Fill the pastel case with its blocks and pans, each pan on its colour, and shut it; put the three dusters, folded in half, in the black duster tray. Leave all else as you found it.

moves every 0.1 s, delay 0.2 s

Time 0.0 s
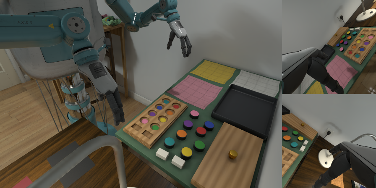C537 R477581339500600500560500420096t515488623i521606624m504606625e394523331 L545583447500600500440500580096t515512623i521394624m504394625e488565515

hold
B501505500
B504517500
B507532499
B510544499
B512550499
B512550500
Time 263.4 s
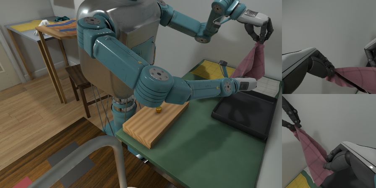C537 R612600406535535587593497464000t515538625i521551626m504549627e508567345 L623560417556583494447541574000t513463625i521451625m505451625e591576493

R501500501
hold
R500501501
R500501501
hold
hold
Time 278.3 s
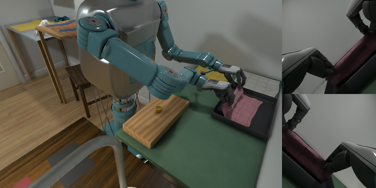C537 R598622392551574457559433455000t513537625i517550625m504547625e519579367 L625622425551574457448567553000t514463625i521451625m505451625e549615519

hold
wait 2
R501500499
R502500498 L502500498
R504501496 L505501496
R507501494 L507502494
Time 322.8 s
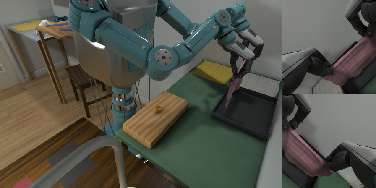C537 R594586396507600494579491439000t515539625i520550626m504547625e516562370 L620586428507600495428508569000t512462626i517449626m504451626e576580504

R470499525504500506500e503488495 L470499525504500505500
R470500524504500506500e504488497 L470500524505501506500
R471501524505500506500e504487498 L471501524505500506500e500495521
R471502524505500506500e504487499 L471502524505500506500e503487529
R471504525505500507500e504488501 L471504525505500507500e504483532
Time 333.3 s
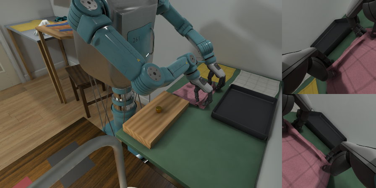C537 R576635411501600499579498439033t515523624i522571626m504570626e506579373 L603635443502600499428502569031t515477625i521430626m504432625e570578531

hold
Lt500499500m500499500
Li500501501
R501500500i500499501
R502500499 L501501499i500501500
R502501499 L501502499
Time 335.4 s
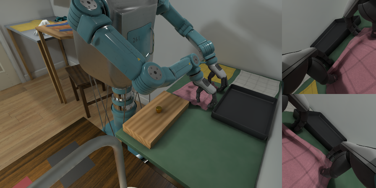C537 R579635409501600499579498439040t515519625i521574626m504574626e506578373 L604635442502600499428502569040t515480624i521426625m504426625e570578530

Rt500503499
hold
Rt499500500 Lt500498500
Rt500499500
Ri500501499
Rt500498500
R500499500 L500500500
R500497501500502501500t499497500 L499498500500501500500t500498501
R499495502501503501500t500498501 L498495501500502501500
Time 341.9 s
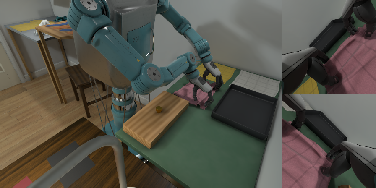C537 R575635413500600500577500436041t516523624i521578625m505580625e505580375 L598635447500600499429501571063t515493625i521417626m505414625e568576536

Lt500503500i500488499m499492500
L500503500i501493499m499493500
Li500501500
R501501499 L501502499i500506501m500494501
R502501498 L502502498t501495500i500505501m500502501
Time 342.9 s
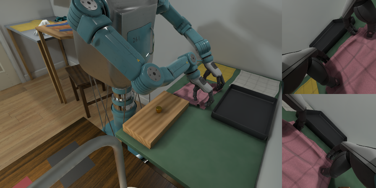C537 R576635412500600500577500436041t515521624i521576625m505578625e506580375 L599635446500600500429500571061t516488625i521411626m504412625e569577535

R503501498m500501500 L503501498t500499499m500504500
L503501498t500500499
R501500499 L503501498t500499500i500502500m500504500
L503501498i500502500m500503500
hold
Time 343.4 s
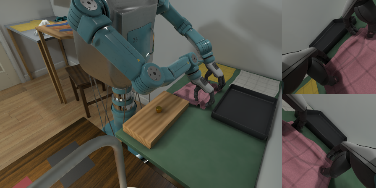C537 R576635411500600500577500436041t515521624i521576625m505578625e506580375 L601635445500600500429500571054t516486624i521416625m504418625e569577533

R501501500 Lm500502500
L501501500
R500501500
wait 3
R500500500 L500500500t500495500i500503500m500502500
R500498500t500499500m500499500 L500498500t500488499i500507500m500505500
R500493500t500497500i500499500m500498500 L500494499t501481497i499512499m500507499
R499489500t500496500 L499490499t501481496i499513498m500508499
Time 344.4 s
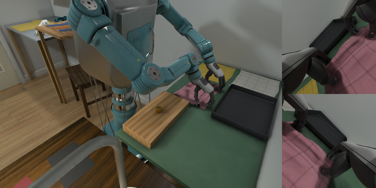C537 R577635411500600500577500436042t516521624i521577625m505579625e506580375 L601635444500600500429500571048t516483624i521419625m504422625e569577533

R497487501 L498487500t499507501i500499500m500498501
R495487503 L497487501501500500500m500496501
R495491504500501501500 L498491502
R497496503 L499496502
hold
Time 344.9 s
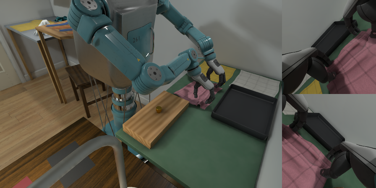C537 R575629412500600500577500436044t515518624i521576625m505577625e506579374 L600630444500600501429500571039t515479624i521425625m504425625e570575534

hold
R499500501t500501500i500499500 L499500500t500497500i500501500m500501500
R498500502 L499500501t500493500i500505500m500505500
R496500503t500507499i500496500m500499500 L498500503
R494500504t500502500i500498500 L496500503500501500500i500504500m500505500
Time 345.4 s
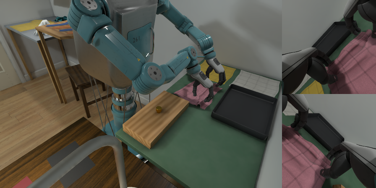C537 R574629413499600500576501435043t515518624i521575625m505577625e506579374 L600629445500600501429499571039t515479625i521425625m504425625e570575534

R492500506500501499500t500503500 L495499504t500499500i500500501m500501500
R491500508t500509499i500494499m500496500 L495500505499501500500t501494499i500503500m500502500
R491502508t500499500i501500500m499500500 L495501506t500499500i500502500
R492504508t500506499i500495500m500498500 L495503505t500496499i500504499m500502500
R494506507t500495501i500503501 L497506504t500503500i500501500m500501500
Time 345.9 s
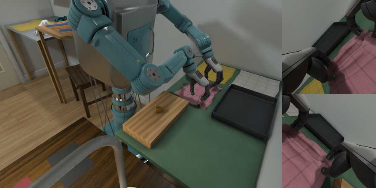C537 R570629416500600500576500435031t515526624i521570625m504574625e505581375 L598629447500600500430500572028t515473624i521430625m504430625e569574537

R496508505 L499509503
R498509502i500503500 L500509502
R499508501 L499509500
R500506500 L500506500
R500504500 L500504500
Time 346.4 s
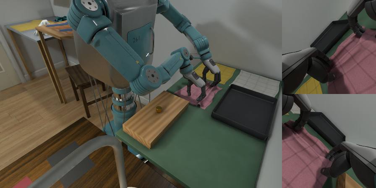C537 R568633419500600500576500435037t515521625i521573625m505573625e504583377 L597633449500600500430500572029t515475624i521431625m504431625e568575538

hold
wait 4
R500501499 L501500499t500496500i500505500m500505500
R500501499499501500500 L501500498
L502500497500501499500t500496500
R500501500 L502501497m500501500
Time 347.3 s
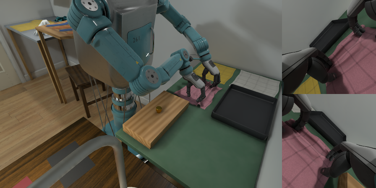C537 R568634418500600500576500435037t515521625i521573625m505573625e504583377 L597634448500600500430500572026t515474624i521433626m504433625e568575538

R500502499500500499500 Lt500493498i500505498m500502499
L501500499t499500500i500501500m500501500
L501500499t500494499i500505499m500503499
Lt501489497i500507498m500504499
Lt500502501i500498501m500499501
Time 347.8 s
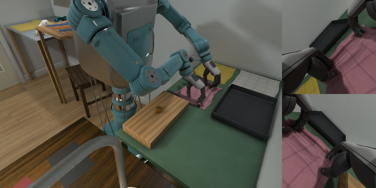C537 R568634418501600500575499434037t515521625i521572625m505573625e503583377 L598634447501600500431501572016t515469623i521438625m504437625e568576537

Lm500497501
Lm500497501
hold
Lt500501500i500499500
Ri500501501
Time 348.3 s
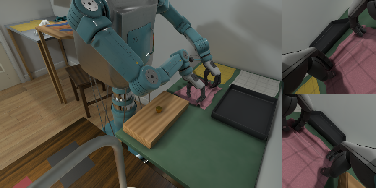C537 R568635418501600500575499434037t515521625i521572625m505573625e503583377 L598634447501600500431501572019t515470624i521437626m504436625e568576536

R500501500 L500502500
R500503500 L500504500
Ri500501500 L500505500
L500505500
R500501500i500500499 L500505500
R500502500 L500504500500500500500
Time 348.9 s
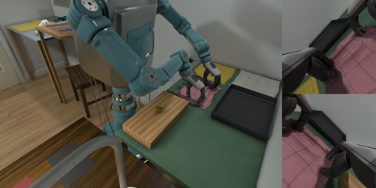C537 R568635418501600499575499434038t515521625i521574626m505573625e503584377 L598635447501600500431501572019t515471624i521436626m504436625e568576536

L499503501
R500502500i500499500 L499502501
hold
L500502500
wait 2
Rt500506500i500495500m500496501 Lt500495500i500506500m500505500
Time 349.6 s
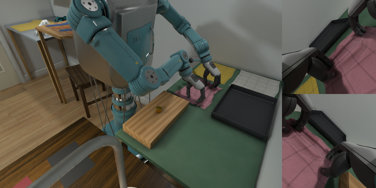C537 R568635418501600500575499434037t515521625i521573625m505573625e503584377 L598635447501600499431501572019t515470624i521436626m504436625e567576536

hold
Ri500495500m500496500 Li500507500m500505500
Rt500502500i500495500m500494500 Lt500496500i500503499m500505500
Rt500502499i500495500 Lt500496500m500505500
R501501499499500500500i500494500m500495500 Lt500496500m500506500
Ri500494500m500494500 Lt500496500m500506500
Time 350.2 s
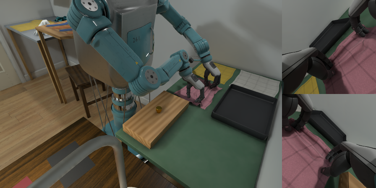C537 R568635418501600500575499434029t515522625i521567626m505566626e503584377 L598635447501600499431502572008t515464624i521438626m504444626e567576536

Ri500493500m499494500 Lt500496500m500506499
Ri500493499m499494500 Lt500495500m500504499
R499502501i500491499m500494499 Lt500495500m500501499
Ri500491499m500494499 L499502501t500494500
Ri499497499m500494500 Lt500493499
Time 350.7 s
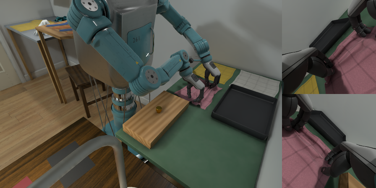C537 R568635418501600499575499434020t515524624i522560626m504558626e503584377 L598635447501600499431501572001t515460625i521440625m504448626e568576536

R499502501
Rm500495500 Lt501491496i500506498m500505498
Rm500494500 L500502500t502484494i499511497m501507497
Rt500504500i500498499m500498499 Lt502479491i499514495m501509496
Rt501512498i500493498m501497498 L500501500
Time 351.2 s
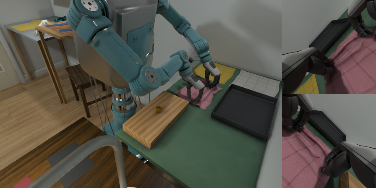C537 R568635418501600499575499434015t515524624i521558625m504551626e503584377 L598635447501600500431501572000t516458625i521442625m504447626e568576537

Rt502520495i500488496m501495496
R500502499t502521494i499488496m501494497
Ri499491497 L500502500
Rm500495498
Rt501513496i500492497m500494498
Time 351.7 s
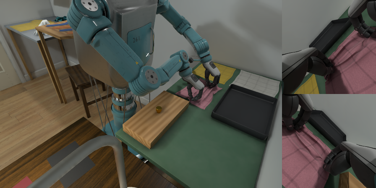C537 R568636418501600499575499434000t516535622i520550623m505547624e503584377 L598635447501600500431501572000t516458625i521443625m504447626e567576537

R501502500t501514496i500491497
Rm500494498
Rt501515495i499490496m500494497
R500502499t501516495i499490496
R500501499
Ri499489496
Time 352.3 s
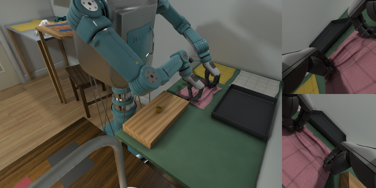C537 R568635418501600499575499434000t516536623i521549624m503545624e503584378 L598635447501600500431501572000t516458625i521443625m504447626e567576537

R500502499t501516494 L500501500
hold
Rt501517494i498489495
L501502500
hold
R500502499
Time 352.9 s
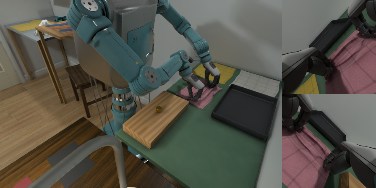C537 R568635418501600499575499434000t515537623i520548624m503545624e503584377 L598635447501600500431501572000t516458625i521443625m504447626e567576537

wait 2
R500501499 L500501500
R500499499 L500499500
R500496498 L500496500
R500493499 L499493499499500500500
R499490499 L498490499
R500487499499500499500 L498487500499499499500
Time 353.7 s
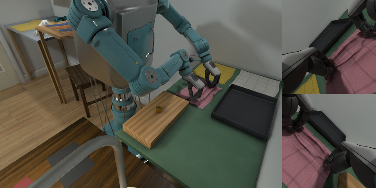C537 R568634418501600499575499434000t516539623i519546624m503545624e503584377 L597634447501600499431501572000t516457625i521443625m504447626e568576537

R501484498499499498500 L499484500
R502482498499499498500 L498483500499499499500
R502481498498499498500 L498481500498499498500
R502481498498499498500 L499480501498499498500
R503480497498498498500 L499480501498498498500
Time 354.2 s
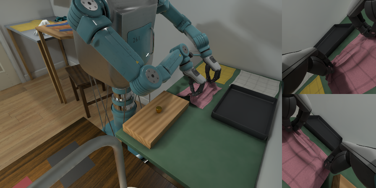C537 R568625417504600497576495435000t515539623i519548624m503545624e504581375 L597625447503600497430505571000t516457625i521443625m504447626e568573539

R504480496498499498500e507489495 L499480500498498498500
R504481496498499498500 L501481499498499497500
R505481497497499498500 L503481498498500497500
R505482496497500497500 L504482497498500497500
R505482496498500497500 L505483496498500497500
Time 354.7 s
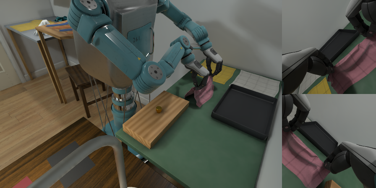C537 R570615415507599493577490437000t515539623i519548624m503545624e507577373 L597615447508599493428511569000t516457625i521443625m504447626e569570540

R505485496498500497500 L505485496498500498500
R505487496498500498500 L504487497498500498500
R504490497498500498500 L503490497498500498500
R502492498 L503492498
R501495499499500499500 L502494498499500499500
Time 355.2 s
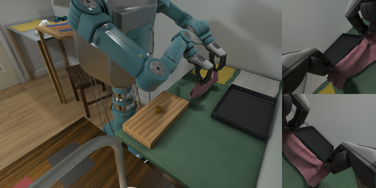C537 R573607413512599489577484438000t515539623i519548624m503545624e509574372 L599607445512599489429516569000t516457625i521443625m504447626e571569540

R501497500 L501496499
R501499500
hold
hold
hold
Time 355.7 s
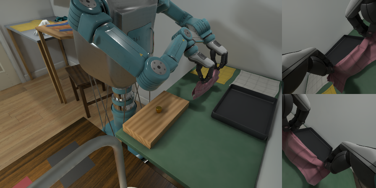C537 R574605412513598488576483438000t515539623i519548624m503545624e510573372 L600605444513598489429517568000t516457625i521443625m504447626e571569540

hold
hold
hold
hold
hold
